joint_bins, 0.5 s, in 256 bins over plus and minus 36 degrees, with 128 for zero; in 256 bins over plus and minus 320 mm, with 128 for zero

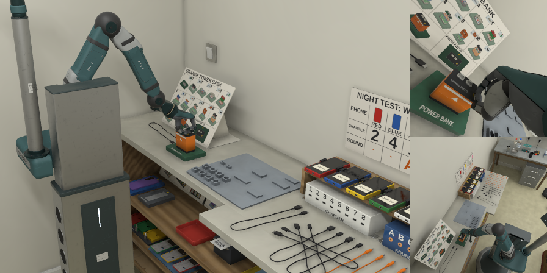R joints 99 23 133 -23 -5, -1 -486 99, -8 -16 -98, -8 -98 16, 0, tips 18 40 106, 20 51 107, 6 44 70. Torso joints 665. Base. Camera -1819 604 960, 78 -50 -38, -54 -84 0

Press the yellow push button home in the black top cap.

128 135 127 123 128 0 129 135 123 129 122 123 128 128 127 128 128 128 128
